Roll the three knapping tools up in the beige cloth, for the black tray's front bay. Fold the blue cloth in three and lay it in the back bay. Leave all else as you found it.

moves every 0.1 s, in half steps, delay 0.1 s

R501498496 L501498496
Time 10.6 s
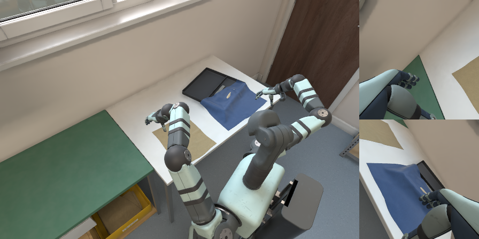C549 R629741488501600499420501560080t513490603i518589604m503590605r489590602e657691410 L469719423500600499580499440081t513510603i518411604m503411605r489410602e496664342

R469502481500490500500t500503501i500497501m500496500r500496500 L497508479500510500500t500497501i500503501m500504500r500504500
R421508458500472500500t500507501i500493501m500493500r500493500 L495524452500528500500t500493501i500507501m500507500r500507500
R391510440502462500500t500510501i500490501m500490500r500490500 L491534432502538500500t500490501i500510501m500510500r500510500
R384510435502460500500t500511500i500489500m500489500r500489500 L490536428502540500500t500489500i500511500m500511500r500511500
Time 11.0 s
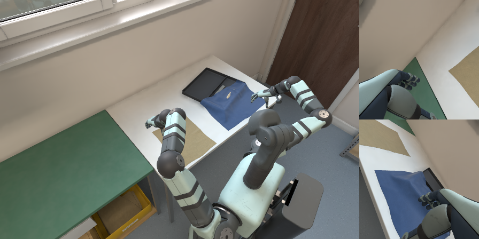C549 R614743480501600500411501545074t513496605i518582606m503583605r490583602e658693409 L468724414500600499568500427074t513504605i518418606m503417605r489417602e486663330

R387512437500460500500t500511500i500490500m500489500r500489500 L493536431500540498500t500489500i500510500m500511500r500511500
R389516440500460500500t500511500i500489500m500488500r500489500 L495536433498540500500t500489500i500511500m500512500r500511500
R389516440500460502500t500512500i500489500m500488500r500489500 L495536433500540500500t500488500i500511500m500512500r500511500
R389514440500460502500t500512500i500489500m500488500r500489500 L493536431500540500500t500488500i500511500m500512500r500512500
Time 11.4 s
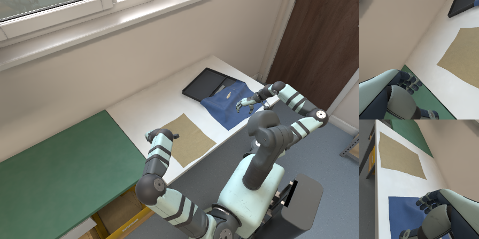C549 R589747467501600500401501516047t513509605i518569606m503569605r490570602e656696415 L466732400500600500543500410048t513491605i518431606m503431605r490430602e473666311

R387512437500460500500t500501500i500499500m500499500r500494500 L492536428500540498500t500499500i500501500m500501500r500506500
R387512437500460500500t501511498i500494499m500497499r500494500 L493536431500540498500t501489498i500506499m500503499r500506500e462542424
R387514439500460502500t500499500i500498500m500498500r500499500 L493538433500540500500t500501500i500502500m500502500r500501500
R387516439500460502500t500503500i500495500m500495500r500497500e424552589 L491536432500540500500t500497500i500505500m500505500r500503500
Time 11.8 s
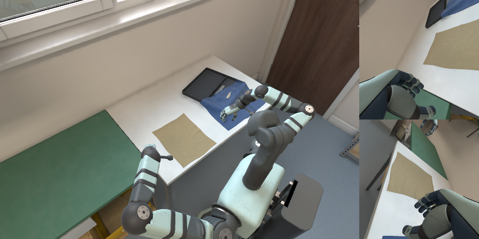C549 R564750454501600500401501485032t513518604i518562605m503564605r490562602e646702431 L465741385500600500513500401033t513482604i518438605m503436605r490438602e465674293

R387514439500460502500i500499500m500498500e405558591 L493536431498540500500i500501500m500502500
R387512437500460500500t501516497i500492498m500497499e389548581 L493538431498540500500t501484497i500508498m500503499
R387512437500460500500t500501500i500499500m500499500e378530569 L491536430500540500500t500499500i500501500m500501500
R387512437502460500500t500504499i500498500m500499500e371516555 L491536430500540500500t500496499i500502500m500501500
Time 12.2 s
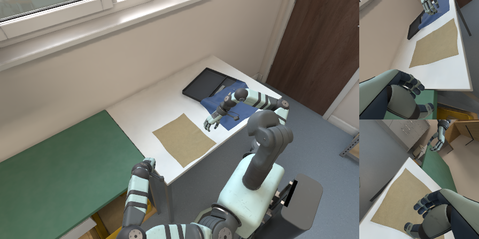C549 R539753441501600499411500455021t513525603i518557604m503560605r490560602e622712449 L463749370500600500482500402021t513475603i518443604m503440605r490440602e463682279

R387514437502460500500t499494501i500503501e365506543 L493536431500540500500t499506501i500497501
R389514438500460502500e367496527 L493536431500540500500
R418508453500470502500e400492514 L495526450500530500500
R466502478e456496504 L499510479
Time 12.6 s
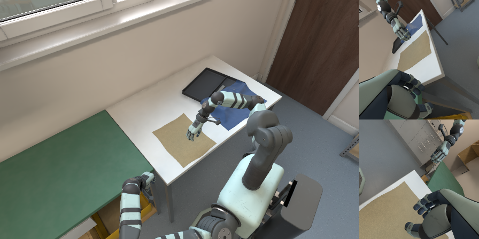C549 R516756428500600500426500432028t513519604i518559605m503560605r490560602e596712455 L461756357501600501456501410028t513481604i518441605m503440605r490440602e463687271

Re494496501 L503500497
L504498501500500502500
hold
hold
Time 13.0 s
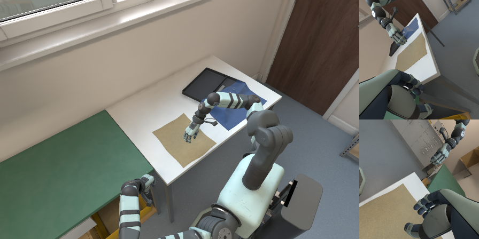C549 R516756428500600500427500432028t512519604i518560605m503560605r490560602e595711455 L462757356500600500455500411029t513481604i518440605m503440605r490440602e463687271

B500498500
R500500498 L502498498 B499492498
B498485496
B497477494
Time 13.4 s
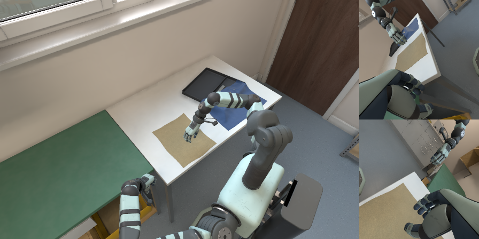C549 R518756430500600500426500432028t512519604i518560605m503560605r490560602e598711457 L464757359500600501455501411029t513481604i518440605m503440605r490440602e465687274

B496469493
B495462492
B494456490
B493451488
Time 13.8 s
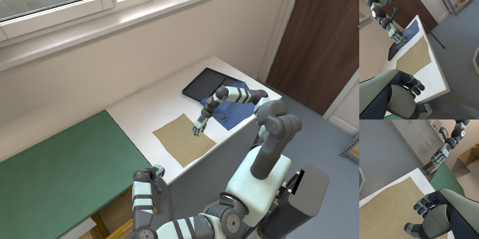C549 R532757444500600500425500434028t512519604i518560605m503560605r490560602e613711468 L476757374500600500452500412029t513481604i518440605m503440605r490440602e476687288

B492446487
B491441487
B491437486
B491434485
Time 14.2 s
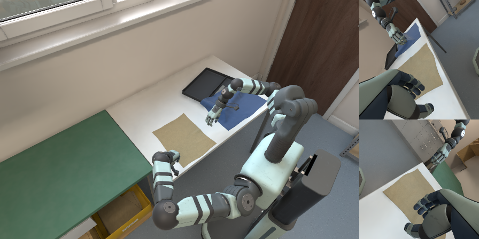C549 R556757463500600500422500437028t512519604i518560605m503560605r490560602e637711485 L497757396500600500449500414029t513481604i518440605m503440605r490440602e493687311

B491432484
B490431484
B490431484
B490431484
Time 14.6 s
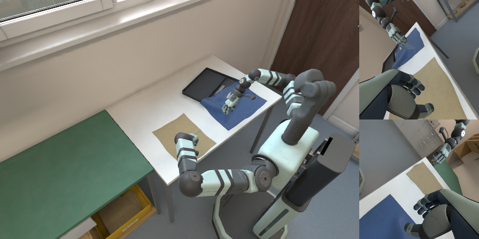C549 R584757486500600500419500441028t512519604i518560605m503560605r490560602e667711503 L522757421500600500445500417029t513481604i518440605m503440605r490440602e514687336

B490432484
B491435485
B492438486
B492442486
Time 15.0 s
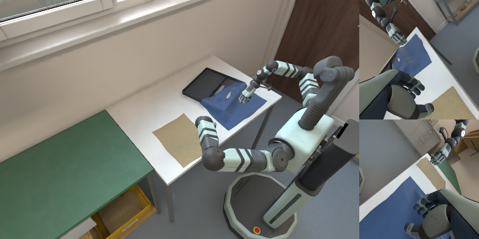C549 R613757506500600500416500445028t512519604i518560605m503560605r490560602e696711519 L548756444500600500441500419029t513481604i518440605m503440605r490440602e535687360

B492446487
B493451489
B494457491
B495464492
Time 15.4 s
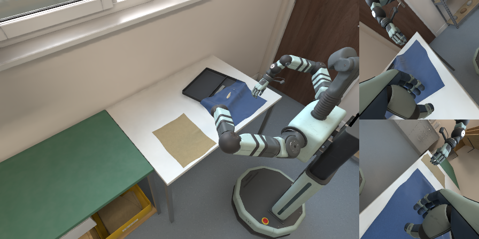C549 R635757520500600500415500448028t512519604i518560605m503560605r490560602e718711530 L568756461500600500438500422029t513481604i518440605m503440605r490440602e552687377

B496471493
B497478495
B498486496
B499493498
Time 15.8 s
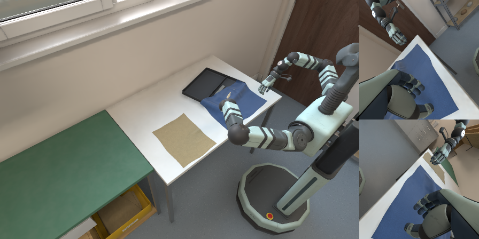C549 R646757527500600500414500450028t512519604i518560605m503560605r490560602e729711535 L578756468500600500437500423029t513481604i518440605m503440605r490440602e560687384

hold
hold
hold
hold
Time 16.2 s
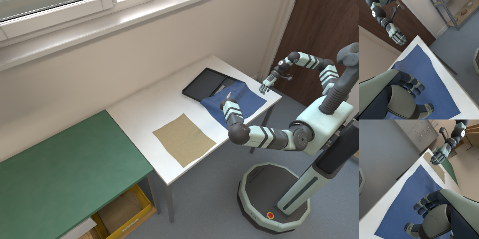C549 R646757527500600500414500450028t512519604i518560605m503560605r490560602e729711535 L577757468500600500437500423029t513481604i518440605m503440605r490440602e561687385

hold
E504500
E523500
E554501
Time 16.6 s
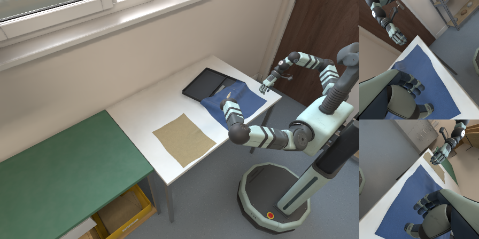C549 R646757527500600500414500450028t512519604i518560605m503560605r490560602e730711535 L578757468500600500437500423029t513481604i518440605m503440605r490440602e561687385

E586501
E609502
E615502
E602502
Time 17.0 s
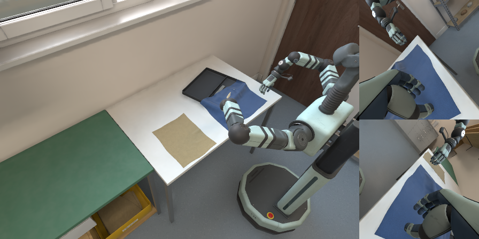C549 R646757527500600500414500450028t512519604i518560605m503560605r490560602e730711535 L578757468500600500437500423029t513481604i518440605m503440605r490440602e561687385

E573501
hold
hold
hold
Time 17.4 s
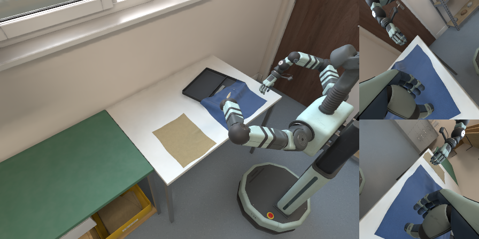C549 R646757527500600500414500450028t512519604i518560605m503560605r490560602e730711535 L578757468500600500437500423029t513481604i518440605m503440605r490440602e561687385

hold
hold
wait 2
R507530498 L503530497
R513562498 L505562494
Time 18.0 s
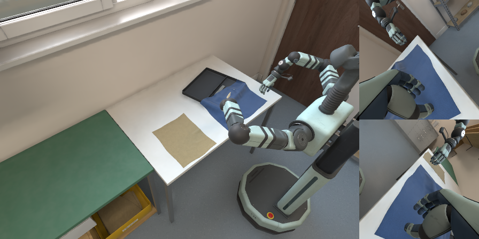C549 R646759526500600500414500450028t512519604i518560605m503560605r490560602e730712535 L578759468500600500437500423029t513481604i518440605m503440605r490440602e560688385

R514572499 L504572493
R513564498 L502564494
R505552497 L503550497
R503540497 L501538498
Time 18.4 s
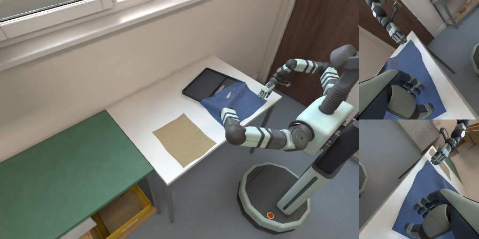C549 R648773526500600500414500450028t512519604i518560605m503560605r490560602e733717534 L578773467500600500437500423029t513481604i518440605m503440605r490440602e558693388

R501528498 L501528498
R500518500 L501520498
R501510498 L500514497
Lt500499500
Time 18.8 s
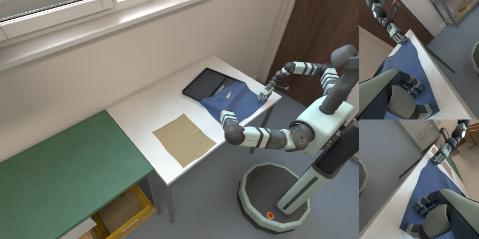C549 R648777526499600500414500450028t512519604i517559605m503560605r490560602e733718534 L579776468500600501437501423029t512482604i517441605m503440605r490440602e558694389

hold
hold
R498506499t500503500i500497500m500497500r500496500 L501508498t500497500i500502500m500503500r500504500
R497504497t500505500i500496500m500496500r500495500 L503504500t500496500i500504500m500504500r500505500
R497504497i500496500m500496500r500495500 L504502501m500504500r500505500
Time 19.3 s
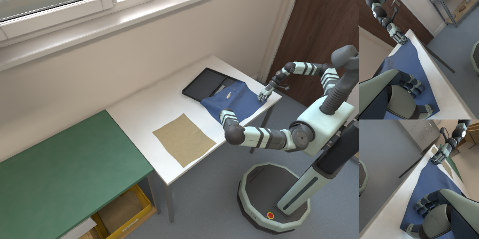C549 R648777526500600500414500450027t512519604i518558605m503559605r490559602e732718534 L579776468500600501437500423028t512482604i517442605m503441605r490441602e558694390

R498504496i500496500m500496500r500495500 L503502500t500496500i500504500m500504500r500505500
R500504494t500504500i500496500m500496500r500495500 L503502500t500496500i500504500m500504500r500505500
R498504496i500496500m500496500r500495500 L504502501i500504500m500504500r500505500
R498504496t501504500i500496500m500496500r500495500 Lt500496500i500504500m500504500r500505500
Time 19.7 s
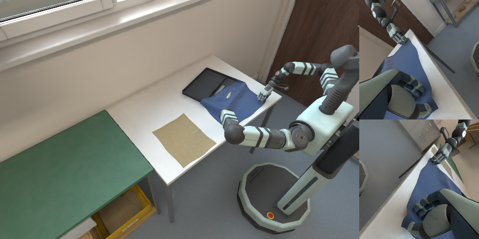C549 R647777526500600500414500450018t512523604i517553605m503554605r490552602e732718535 L579776468500600500437500423019t512478604i517447605m504446605r490448602e558694390

Rt501504500i500496500m500496500r500495500 L502502501t501496500i500504500m500504500r500505500
R500504497i500496500m500496500r500494500 L503502503t501496500i500504500m500504500r500505500
R498504496t500504500i500495500m500496500r500494500 Lt500496500i500504500m500504500r500505500
Rt500504500i500495500m500495500r500494500 Lt500496500i500504500m500504500r500505500
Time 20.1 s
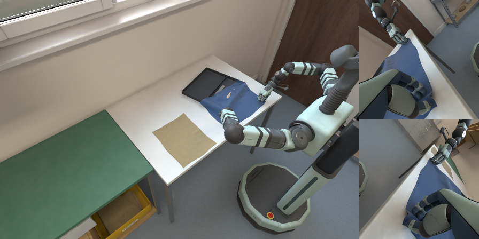C549 R646777525500600500414500450010t513526604i517549605m503549605r490546602e731718535 L580776469500600500437500423011t513474604i517451605m504451605r490453602e558694391

Rt500504500i500495500m500495500r500494500 Lt500496500i500505500m500504500r500506500
Rt500504500i500494500m500495500r500495500 L501504498t500496500i500505500m500505500r500506500
Rt500504500i500494499m500495500 Lt500496500i500506499m500505500
Rt500505500i500493498m500495500 Lt500495500i500507499m500505500
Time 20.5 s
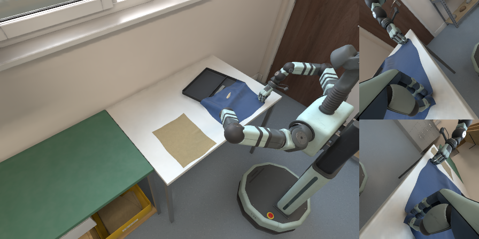C549 R646777525499600500414499450002t512530605i518545606m503545606r489540603e731718535 L580776470500600501437501423003t513470604i518454606m504456605r489460603e558694391

Rt500505500i500493498m500494500 Lt500495500i500507498m500505500
Rm500499499 Lt500495500m500505500
Rt501509497i499494498m500496498 Lt500496499i500503499m500501499
Rt502517494i498490496m501494497 L498504496497500500500t501491497i499506498m500503498
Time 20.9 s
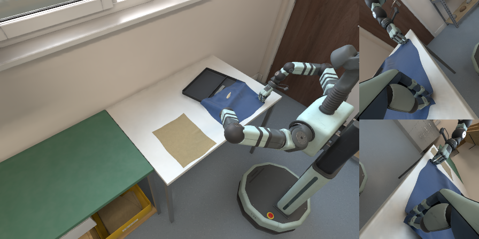C549 R646776525499600500414499449000t512531606i518543606m503543606r489539603e731718535 L580776470500600501436501423000t512469605i518457606m503459606r489461603e558694391

Rt502521492i498487495m501492497 Lt502484494i498510496m501505497
L500504497t503480492i498513495m501507497
hold
R503504500e497508500 L500502497
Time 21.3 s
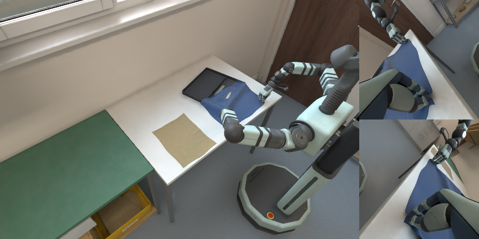C549 R646777525499600500414499450000t512532605i517543606m504541606r489539603e731718535 L580776469500600500436500423000t511468605i517457606m504459606r489461603e558694391

R503500500e497508500 L500500497
R503498500 L500498497
R503496500 L500494497
R502488501m500493496 L498488499m500507496
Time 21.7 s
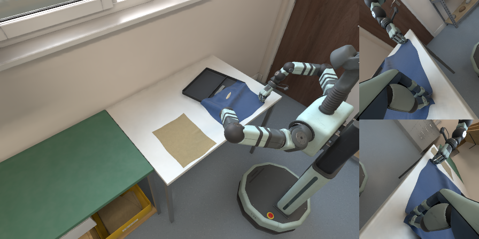C549 R646776525500600500414500450000t512532605i517543606m504541606r489539603e731719535 L580776469500600500436500423000t511468605i517457606m504459606r489461603e558693391

R500480503 L497480500
R497474503 L496474505
R496472505 L495472506
R495468506 L493468505
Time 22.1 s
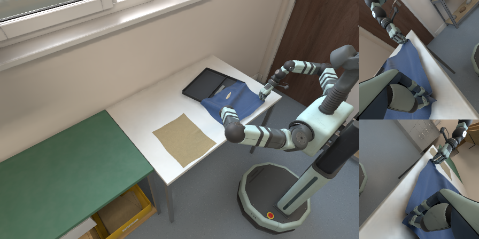C549 R646772526500600500414500450000t512532605i517543606m503541606r489539603e730717535 L579771470500600500436500423000t511468605i517457606m503459606r489461603e559691391

R494466508 L493468505
R497478503 L497478503
L500492500
hold
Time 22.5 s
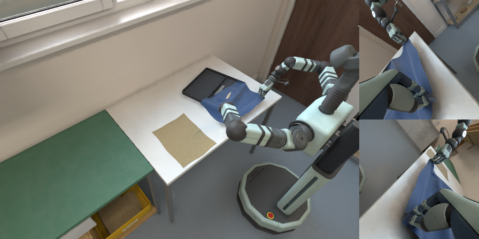C549 R644767527500600500414500450000t512532605i517543606m503541606r489539603e729715535 L578766471500600500436500423000t511468605i517457606m503459606r489461603e559689391

hold
hold
R487462512502500501500 L487462512503500503500e502494504
R472424526506502502500 L475424526503498505500
R466410531507502504500 L470412530503496505500
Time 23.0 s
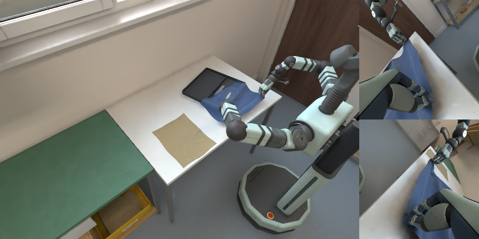C549 R642761530499600501413500450000t512532605i517543606m503541606r489539603e726711536 L576760474499600501437500423000t511468605i517457606m503459606r489461603e560686391

R466412531506502502500 L470412530503496505500
R466412531506502502500e462434499 L470412532505496507500
R467412530507502504500e465422492 L470412532506496505500
R469410531508506506500e469436490 L471412531506494505500
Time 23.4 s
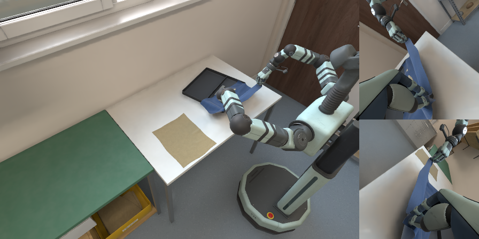C549 R634742537497600506413500451000t512532605i517543606m503541606r489539603e718697536 L569741481495600504439500421000t511468605i517457606m503459606r489461603e564678394

R469412534508510509500e472442487 L470412532510492506500
R470414535508512512500e476446485 L470414535512488508500
R470412535510514513500 L470414535513484506500
R469412534510516513500 L470414535515484507500
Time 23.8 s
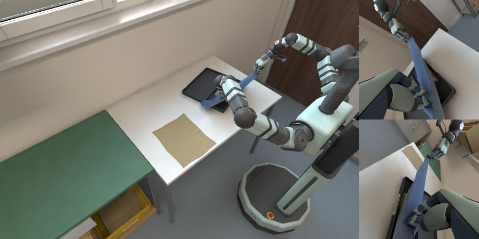C549 R627723545490599512409496458000t512532605i517543606m503541606r489539603e713685533 L561722489490599511445503416000t511468605i517457606m503459606r489461603e568672397

R469414534508516512500 L470414535515484507500
R470416535507516514500 L469414537515484507500
R469416537508516515500 L468414538515484507500
R465420541511518512500 L465420541513482506500
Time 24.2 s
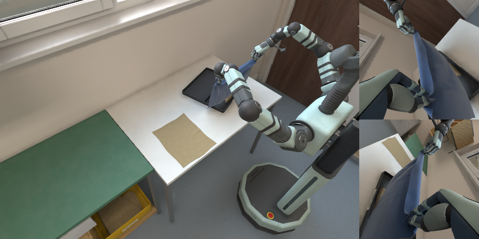C549 R619704554482597519406489469000t512532605i517543606m503541606r489539603e705676528 L554703498483596520456511411000t511468605i517457606m503459606r489461603e573666403

R461424543511520509500 L463424544512482508500
R456428546509520508500 L459428549511482509500
R457436545509518508500 L460434547509482508500
R475458526508512506500 L475460529506488505500
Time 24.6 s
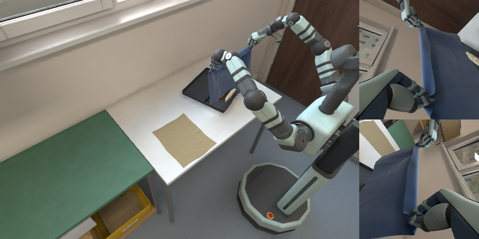C549 R610687565479594528403484482000t512532605i517543606m503541606r489539603e688667518 L545686509475593525467516407000t511468605i517458606m503459606r489461603e580662416

R495482509
hold
hold
hold
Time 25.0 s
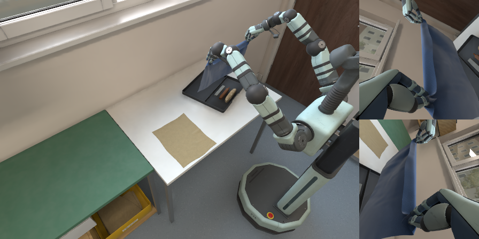C549 R607683567478592531403482485000t512532605i517543606m503541606r489539603e686666516 L543683511472593526470517406000t511468605i517458606m503459606r489461603e581662418

hold
R503502497
R504502495
L504498495
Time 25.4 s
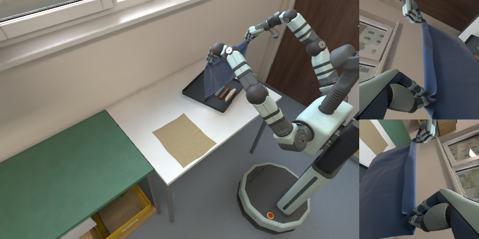C549 R607684567478592532403482485000t512532605i517543606m503541606r489539603e686666516 L542683511472593526470517406000t511468605i517458606m503459606r489461603e581662418

hold
hold
hold
hold
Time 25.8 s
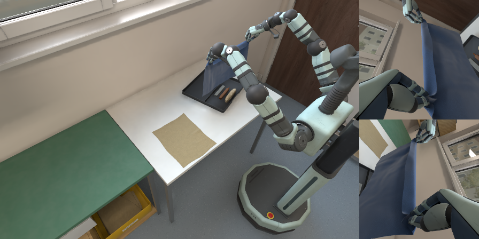C549 R607684567478592531403482485000t512532605i517543606m503541606r489539603e687666517 L542683511472593526471517406000t511468605i517458606m503459606r489461603e581662418

hold
B500501500
B500504500
B501509499
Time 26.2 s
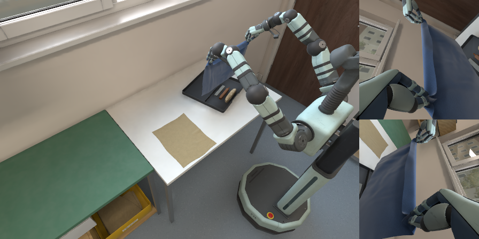C549 R607684567478592531403482485000t512532605i517543606m503541606r489539603e686666516 L542683511472593526471517406000t511468605i517458606m503459606r489461603e580662417

B502514499
B502519498
B502524498
B503528498
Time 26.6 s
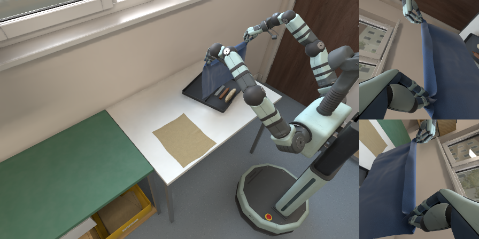C549 R602684564478592531403482485000t512532605i517543606m503541606r489539603e680666511 L537683508472593526470517406000t511468605i517458606m503459606r489461603e574662413

B503533497
B503537497
B504541497
B505545496
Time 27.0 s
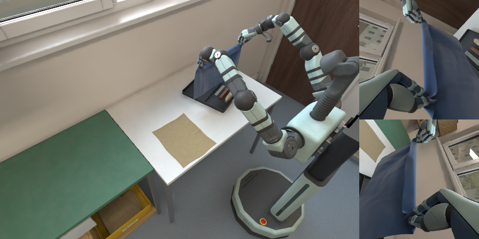C549 R591684556479592532403482486000t512532605i517543606m503541606r489539603e667666502 L526683500473593526469517406000t511468605i517458606m503459606r489461603e560662405

B505549496
B505553496
B506556495
B506558495
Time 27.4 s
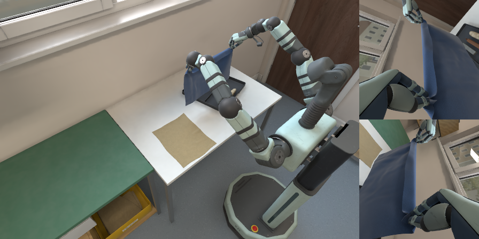C549 R574684544479592532402482487000t512532605i517543606m503541606r489539603e649666489 L508683490473593526468517407000t511468605i517458606m503459606r489461603e541662394

B506561495
B506564495
B506566495
B507568495
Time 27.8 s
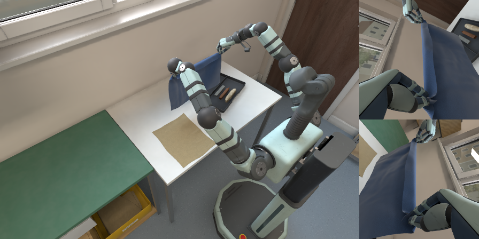C549 R554684530480592532402482489000t512532605i517543606m503541606r489539603e627666474 L486683477473593527467517407000t511468605i517458606m503459606r489461603e517662380

B507569494
L500500497 B507570494
B507571494
B507571494
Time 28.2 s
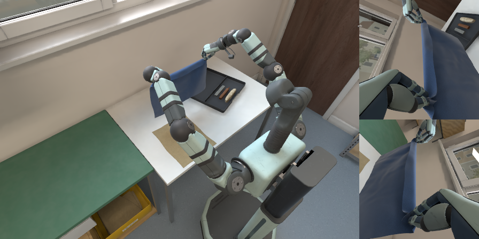C549 R530684515480592533402482491000t512532605i517543606m503541606r489539603e603666457 L462683462474593527465517408000t511468605i517458606m503459606r489461603e491662365

B507571494
B507571494
B507571494
B507570494
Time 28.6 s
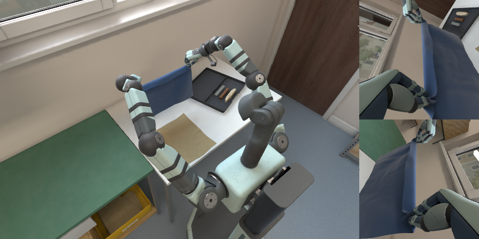C549 R506684499481592533402482493000t512532605i517543606m503541606r489539603e577666440 L436683448474593528463517409000t511468605i517458606m503459606r489461603e464662350

B507568494
B507567495
B507565495
B506562495
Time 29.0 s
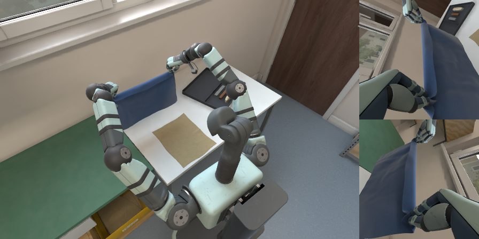C549 R482684485481592533402482494000t512532605i517543606m503541606r489539603e553666425 L412683435475593528462517409000t511468605i517458606m503459606r489461603e438662337

B506560495
R507500497 B506557495
B505554495
B505550496
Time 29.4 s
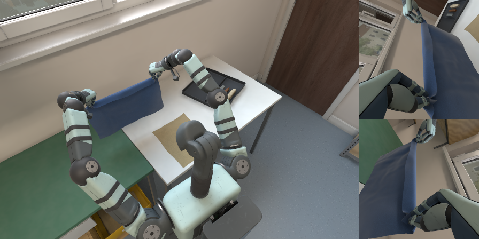C549 R461684473482592534402483496000t512532605i517543606m503541606r489539603e532666413 L390683424475593529460517410000t511468605i517458606m503459606r489461603e416662326

B505547496
B504543496
B504539497
B503535497
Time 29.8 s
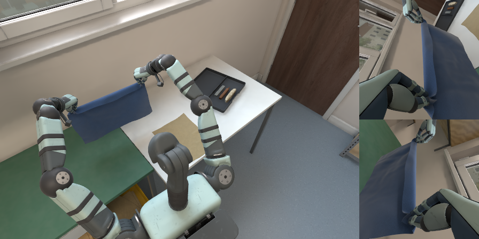C549 R445684464483592534402483497000t512532605i517543606m503541606r489539603e516666403 L373683416476593529459517410000t511468605i517458606m503459606r489461603e399662318

B503530497
B503525498
B502521499
B501517499
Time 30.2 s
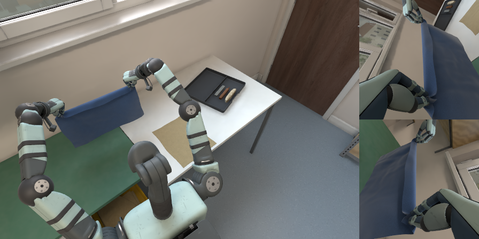C549 R435684459483592534402483498000t512532605i517543606m503541606r489539603e506666398 L363683411476593529459518411000t511468605i517458606m503459606r489461603e388662313

B501511499
B501506499
hold
hold
